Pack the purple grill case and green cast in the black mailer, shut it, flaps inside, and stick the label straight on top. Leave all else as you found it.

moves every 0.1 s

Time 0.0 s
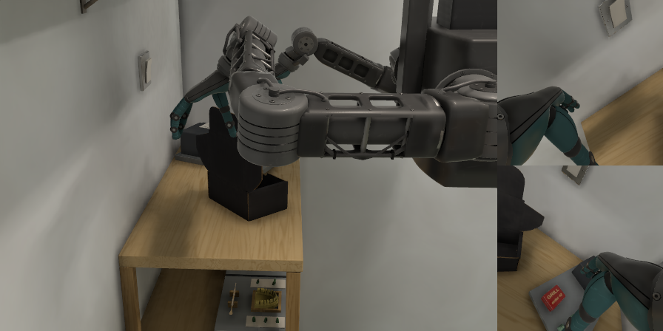C520 R512608656501600500400501506096t515488623i521606624m504606625r487607622e618595655 L475589544499600499600501494096t515512623i521394624m504394625r487393622e508558452

hold
R500498500 L500498500
R500493500e500493500 L500493500e500493500
R500486500e500486500 L500486500e500486500
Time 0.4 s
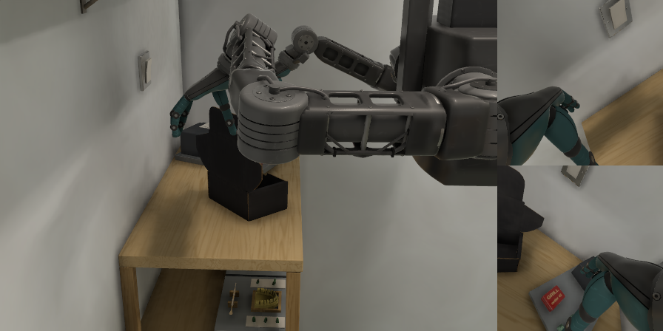C520 R513605656501600500400501506096t515488623i521606624m504606625r487607622e618594655 L475586544499600499600501494096t515512623i521394624m504394625r487393622e508557452

R500480500e500480500 L500480500e500480500
R500475500e499478501 L500475500e500478501
R500474500e498478501 L500474500e500477501
R499477501e499479500 L500478500e500478500
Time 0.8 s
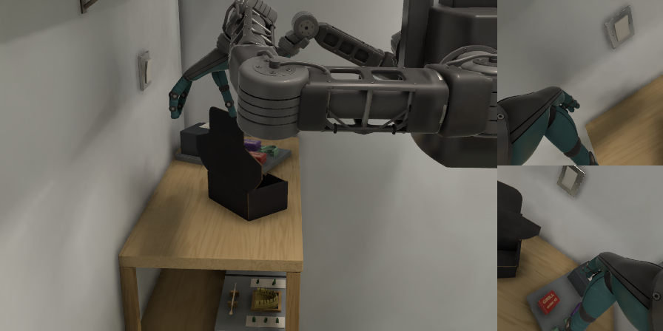C520 R512596656500600500400500506096t515488623i521606624m504606625r487607622e618586656 L475577544499600500600501494096t515512623i521394624m504394625r487393622e508548452

R500479500e500478500 L500479500e500478500
R500479500e500478500 L500478500e500478500
R500479500e500478500 L500478500e500479500
R500479500e500478500 L500479500e500479500
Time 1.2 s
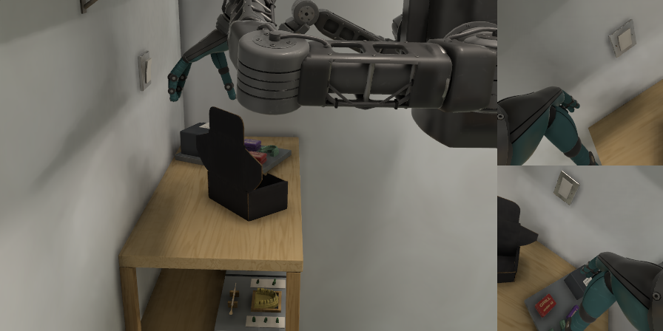C520 R512586656501600500400501506096t515488623i521606624m504606625r487607622e618576656 L475567544499600500600501494096t515512623i521394624m504394625r487393622e508539452

R500479500e500479500 L500479500e500479500
R500479500e500479500 L500480500e500479500
R500479500e500479500 L500479500e500479500
R500479500e500479500 L500479500e500479500
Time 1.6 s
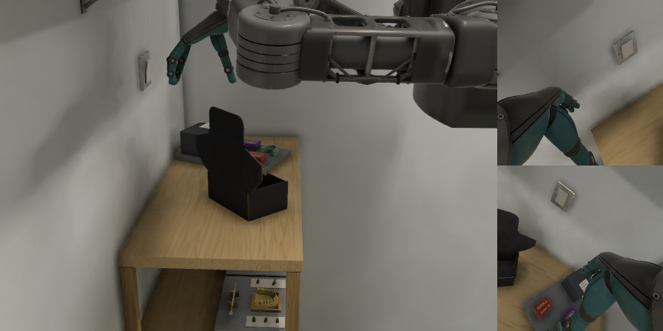C520 R512577656501600500400501506096t515488623i521606624m504606625r487607622e618567656 L475558544499600499600501494096t515512623i521394624m504394625r487393622e508530452

R500480500e501480500 L500480500e500479500
R500485500e502481499 L500485500e500482499
R500492500e502487498 L500492500e500488499
hold
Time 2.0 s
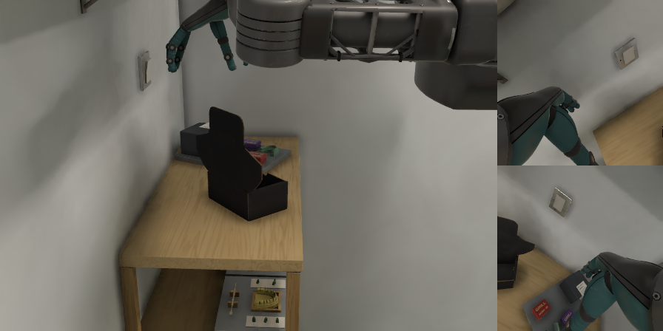C520 R512572656501600500400501506096t515488623i521606624m504606625r487607622e618560655 L475553544499600499600501494096t515512623i521394624m504394625r487393622e508522452

hold
hold
hold
R500499500
B500496504
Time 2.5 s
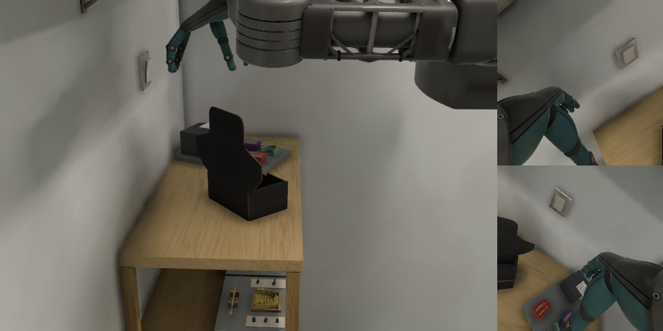C520 R512572656501600500400501506096t515488623i521606624m504606625r487607622e618560655 L475553544499600499600501494096t515512623i521394624m504394625r487393622e508522452

B500483515
B500468528
B499457537
B498457537
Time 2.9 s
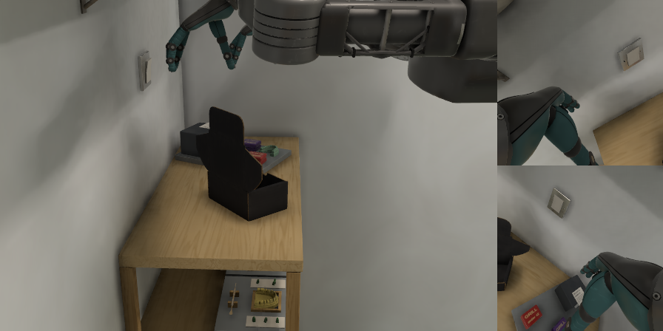C520 R502572662501600501400501497096t515488623i521606624m504606625r487607622e610560667 L475553547499600500600501502096t515512623i521394624m504394625r487393622e514522457

B497467529
B498484514
hold
hold
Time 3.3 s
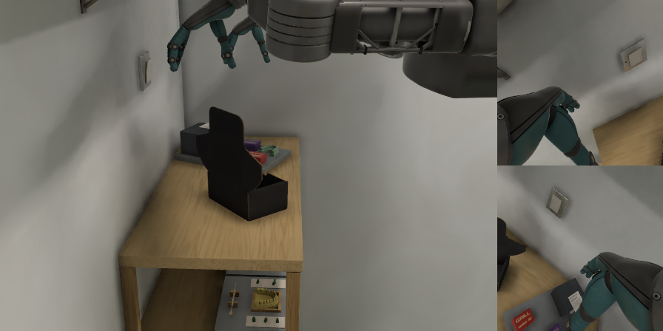C520 R498572664501600500400501494096t515488623i521606624m504606625r487607622e603560676 L475553548499600499600501506096t515512623i521394624m504394625r487393622e519522461

hold
hold
hold
hold
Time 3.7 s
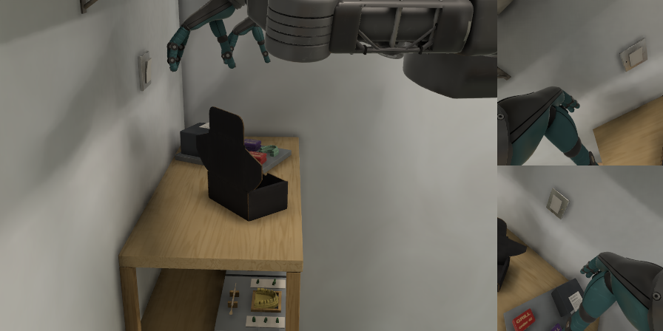C520 R498572664501600500400501494096t515488623i521606624m504606625r487607622e604560676 L475553548499600499600501506096t515512623i521394624m504394625r487393622e519522461

L509502506500503500500t500490501i500510501m500511500r500511500
L519504513500507500500t500489501i500512501m500512500r500512500
L531507522500512500500t500486501i500513500m500512500r500512500
L538509528500515500500t500488500i500511500m500512500r500512500
